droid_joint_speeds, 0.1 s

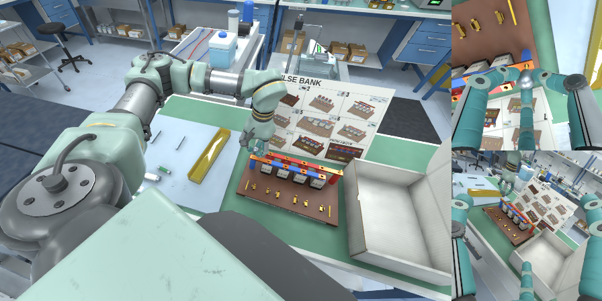R joints -12 32 58 140 -88 99 -143, 279 -276 332, 52 84 -12, 84 -53 -11, 142, tips 0 -82 147, 71 41 147, -71 41 147. L joints 80 46 -88 110 -133 107 153, 465 223 132, 0 1 -100, -55 84 1, 20, tips 0 17 146, 16 -10 146, -16 -10 146. Torso joints 452. Base. Head 39 51. Camera 84 47 632, 49 39 -78, 62 -78 0

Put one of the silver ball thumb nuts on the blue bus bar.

[0.00, 0.00, 0.00, 0.00, 0.00, 0.00, 0.00, 0.00, 0.000, 0.000, 0.000, 0.000, 0.000, 0.000, 0.000, 0.000, 0.000, -0.08, 0.03, 0.03, 0.01, -0.02, -0.07, 0.05, 0.96, 0.000, 0.000, 0.000, 0.000, 0.000, 0.000, 0.000, 0.000, 0.000, 0.000, 0.000, 0.000, 0.00, 0.00, 0.00]
